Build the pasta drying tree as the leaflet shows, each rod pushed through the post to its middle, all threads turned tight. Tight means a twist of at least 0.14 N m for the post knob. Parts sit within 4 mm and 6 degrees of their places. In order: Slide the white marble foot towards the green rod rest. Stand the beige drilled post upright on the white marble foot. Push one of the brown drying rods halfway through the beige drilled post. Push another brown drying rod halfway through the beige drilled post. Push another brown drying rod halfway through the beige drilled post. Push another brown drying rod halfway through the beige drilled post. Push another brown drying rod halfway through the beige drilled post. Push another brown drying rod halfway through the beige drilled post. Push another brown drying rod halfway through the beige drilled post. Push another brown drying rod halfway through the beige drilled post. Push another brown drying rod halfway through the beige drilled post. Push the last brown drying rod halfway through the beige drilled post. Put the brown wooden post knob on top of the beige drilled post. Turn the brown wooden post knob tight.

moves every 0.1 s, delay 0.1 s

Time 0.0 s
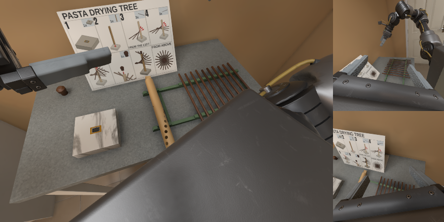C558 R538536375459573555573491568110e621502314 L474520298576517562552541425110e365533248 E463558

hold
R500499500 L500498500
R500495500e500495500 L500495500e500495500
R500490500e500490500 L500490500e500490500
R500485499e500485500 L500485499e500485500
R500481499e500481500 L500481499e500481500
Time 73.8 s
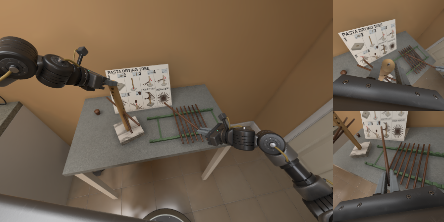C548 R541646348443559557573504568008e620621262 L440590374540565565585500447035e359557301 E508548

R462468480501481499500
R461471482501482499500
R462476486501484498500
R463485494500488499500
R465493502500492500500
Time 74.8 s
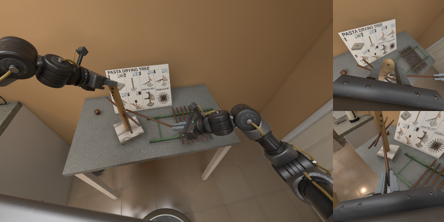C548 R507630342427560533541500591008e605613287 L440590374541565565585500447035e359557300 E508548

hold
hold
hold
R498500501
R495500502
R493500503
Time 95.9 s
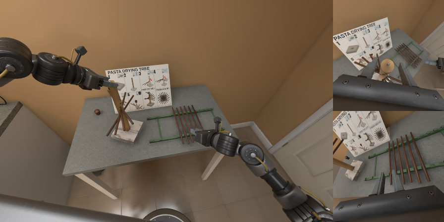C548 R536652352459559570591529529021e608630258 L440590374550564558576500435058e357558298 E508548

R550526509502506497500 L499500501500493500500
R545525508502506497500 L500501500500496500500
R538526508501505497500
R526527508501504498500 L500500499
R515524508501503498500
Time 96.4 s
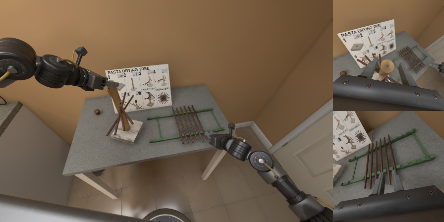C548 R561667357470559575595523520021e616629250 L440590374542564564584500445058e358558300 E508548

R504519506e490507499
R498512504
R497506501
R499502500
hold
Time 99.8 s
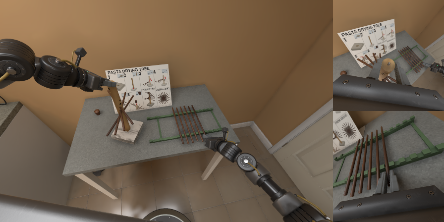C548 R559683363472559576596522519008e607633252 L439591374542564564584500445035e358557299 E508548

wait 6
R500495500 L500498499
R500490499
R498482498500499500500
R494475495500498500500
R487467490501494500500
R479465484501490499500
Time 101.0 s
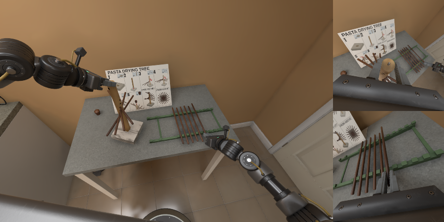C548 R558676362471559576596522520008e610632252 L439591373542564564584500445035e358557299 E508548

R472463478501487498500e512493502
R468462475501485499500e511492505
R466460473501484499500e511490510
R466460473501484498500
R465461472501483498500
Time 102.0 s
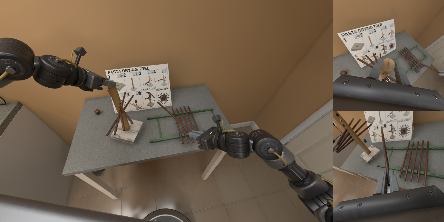C548 R527636337441558555575515565008e618619268 L439590373542564564584500445035e358557299 E508548

R466466476501485498500
R466472481500486499500
R466481491500489499500
R468490502500493499500
R473498509
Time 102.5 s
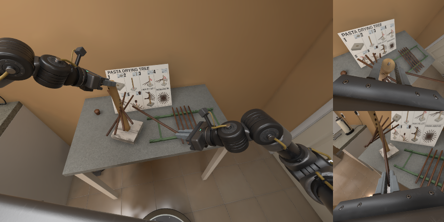C548 R510620327431559541558512581008e611608288 L439590373542564564584500445035e358557299 E508548

R479502511
R486502508
R493500504 L501499499
R498499502
hold
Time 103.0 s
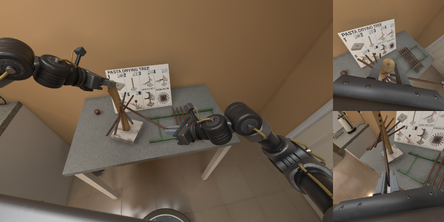C548 R500620331430560539555512582008e601608294 L439590373542564564584500445035e358557299 E508548

hold
hold
R498499500
R495499501
R493499503
R492499504
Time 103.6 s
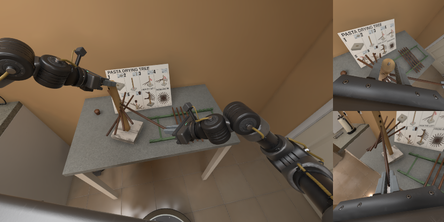C548 R499620332430560539556512582008e600608294 L439590373542564564584500445035e358557299 E508548

R493499504
R495499504
hold
hold
hold
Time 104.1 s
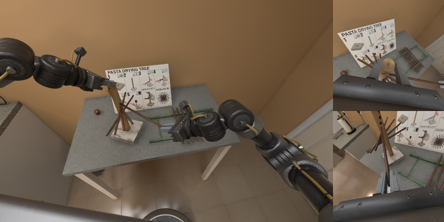C548 R496620334430560539555512582008e597608296 L439590373542564564584500445035e358557299 E508548

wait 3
R501500499
hold
hold
R500499499
hold
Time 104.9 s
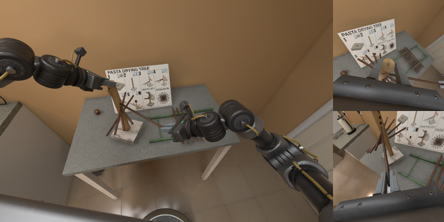C548 R496620334430560539555512582008e597608296 L439590373542564564584500445035e358557299 E508548

R498499500
R496500502
R493500505
R488500508
R482500512
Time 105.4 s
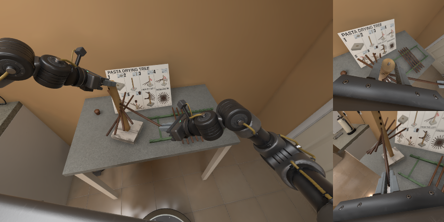C548 R493620335430560539555512582008e596608297 L439590373542564564584500445035e358557299 E508548

R477500515
R472499518
R468499521
R466499523
R465500524
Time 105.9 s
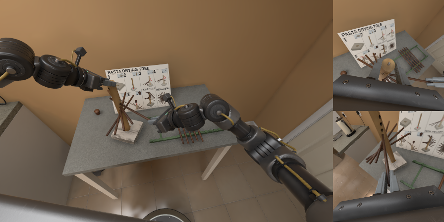C548 R481620343430560538555512582009e583607302 L439590373542564564584500445035e358557299 E508548

R466500522
R469499521e469495506
R475499517
R483499512
R491499506
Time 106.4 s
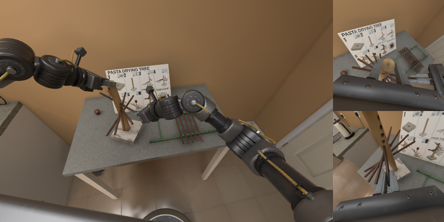C548 R465620354430560538555512583008e567604306 L439591373542564564584500445035e358557299 E508548

R497499502
R500499500501500501515
hold
hold
hold
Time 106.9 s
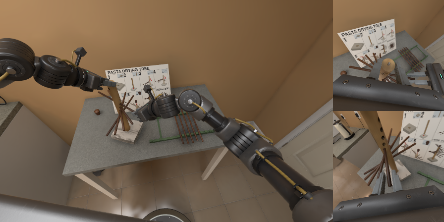C548 R462620356430560539555511583023e565603307 L439591373542564564584500445035e358557299 E508548

hold
hold
R504497498
R508493495
R516487492
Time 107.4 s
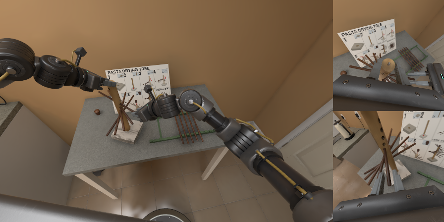C548 R463620356430560539555512583023e565603307 L439591373542564564584500445035e358557299 E508548

R523484489500501500500
R532488488499503500500
R538496489499505501500
R544509494499508501500
R546520499498510502497e535523477
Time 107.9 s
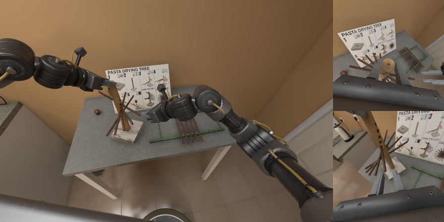C548 R478615351431559542560512579023e576603306 L439591373542564564584500445035e358557299 E508548

R548528501498511502500
R548531502499512502500
R548532502499513502500
R547532502499513502500
R548532502499513502500
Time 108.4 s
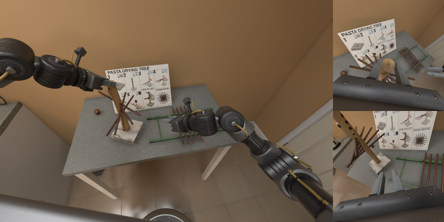C548 R500628352439558553573517566020e595615291 L439590373542564564584500445035e358557299 E508548

R548532502499513502500
R548531503499513503500
R548531503499513503500
R549532502498513502500
R549532502498513502500e515510462
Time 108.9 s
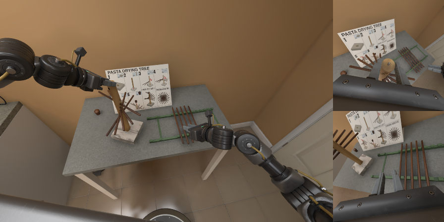C548 R528646353451557566586522545020e609624270 L439590373542564564584500445035e358557299 E508548

R548531502499513502500e512509464
R548532502499513502500
R543532503499512502500
R537532503499511502500
R525530504500508501500
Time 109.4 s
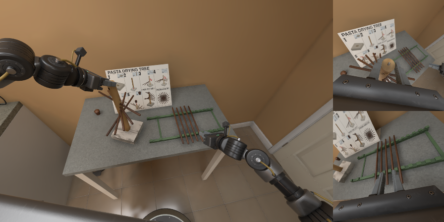C548 R549662354463558573593526527020e616627253 L439590373542564564584500445035e358557299 E508548

R513526505500505500500
R503520504
R499512503
R497505502
R499502501
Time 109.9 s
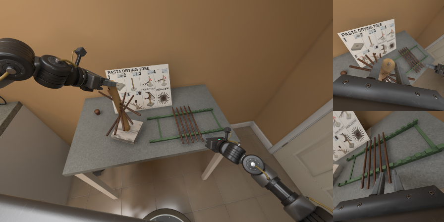C548 R556674357468558575594527519020e614630250 L439591373542564564584500445035e358557299 E508548

hold
hold
R500499499
R499500501
R498503503
R496506506500501500500
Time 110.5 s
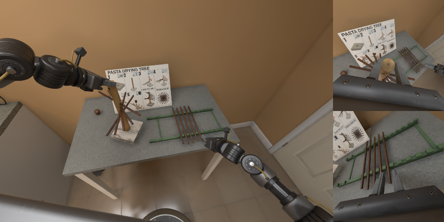C548 R556675357469558575594527519020e613630250 L439590373542564564584500445035e358557299 E508548

R495510507
R495512505
R496513502
R496512499
R497510498
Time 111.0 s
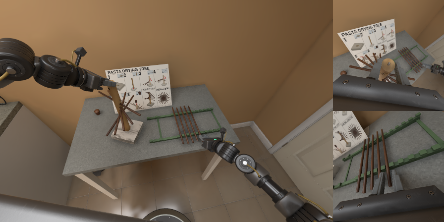C548 R554679360469558575595527518020e609632252 L439591373542564564584500445035e358557299 E508548

R499506499
hold
hold
R500499499500500500479
hold
hold
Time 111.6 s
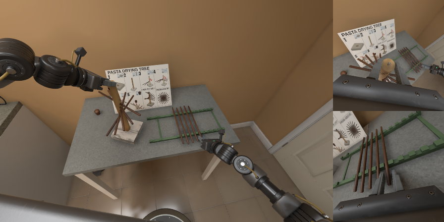C548 R553682359469558575595527518020e607633252 L439591373542564564584500445035e358557299 E508548

R500500500
hold
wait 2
R500496500
R500490500
R499482499501499500500
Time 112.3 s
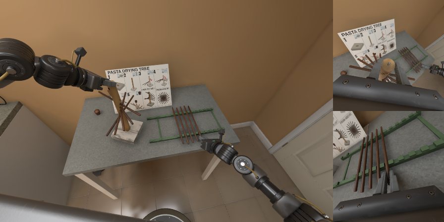C548 R553682359469558575595527518008e607633252 L439591373542564564584500445035e358557299 E508548

R497475498501496500500
R493468497501492499500
R489464497502488498500
R485463496503485497500
R482463495503482497500
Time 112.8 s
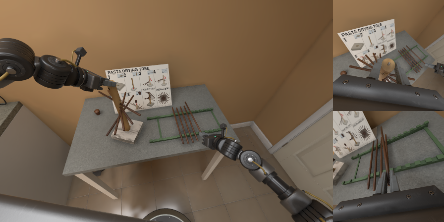C548 R550670359464558574593526525008e613628255 L439590373542564564584500445035e358557299 E508548

R481463494503481497500e512483520
R481462493503480497500
R481463492503480496500
R482462493503480496500
R482463493503481497500
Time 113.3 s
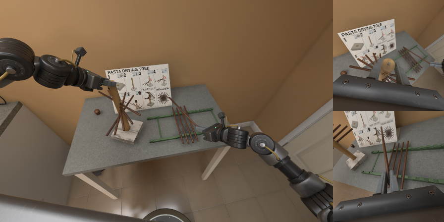C548 R540649356444556561580517558008e620619265 L439590373542564564584500445035e358557299 E508548

R482463492503481497500
R482462492503480496500
R483462492503480496500
R483463492503481497500
R482463492503481497500
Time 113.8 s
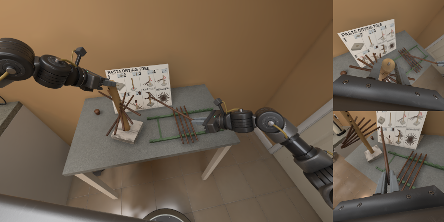C548 R532632352432557545559508580008e622606280 L439590373542564564584500445035e358557299 E508548

R480466494503482497500
R478471496503484497500
R475482499502488498500
R472491503501492498500
R472498505501496499500
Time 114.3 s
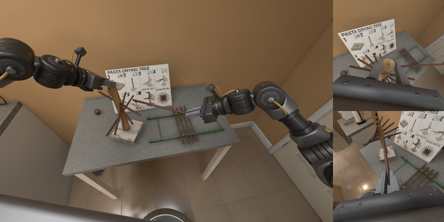C548 R521615349424560525531501595008e616594294 L439590373542564564584500445035e358557299 E508548

R475501506
R483502504
R491501502
hold
hold
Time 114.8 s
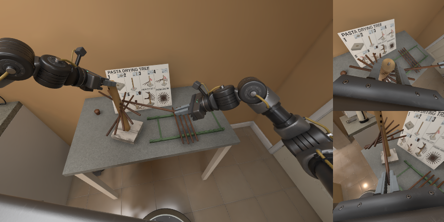C548 R510615352423560522528500596008e608593300 L439590373542564564584500445035e358557299 E508548

hold
R498500500
R495500501
R492500502
R491500502
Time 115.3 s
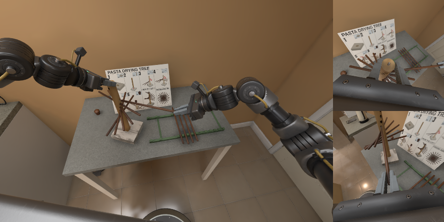C548 R509615352423560522528500596008e607594301 L439590373542564564584500445035e358557299 E508548

R493500502
R495499502
R497499501
hold
hold
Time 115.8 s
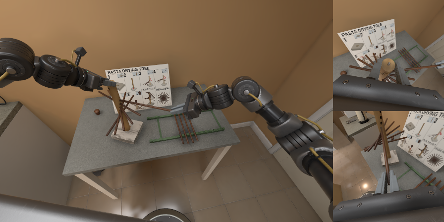C548 R505615353423560522528500596008e604593302 L439590373542564564584500445035e358557299 E508548

hold
R498500500
R494500501
R488500503
R483499504
R476499506
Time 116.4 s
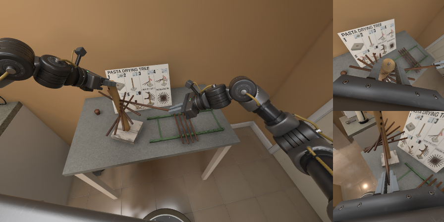C548 R503615354423560522528500596008e601593304 L439590373542564564584500445035e358557299 E508548

R470499508
R464500510
R461500510
R460500511
R460499511e461496510
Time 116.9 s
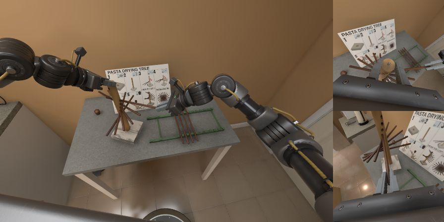C548 R487615358423560522528500596009e587592310 L439590373542564564584500445035e358557299 E508548

R462499510
R466499509
R476499507
R485499504
R493500502
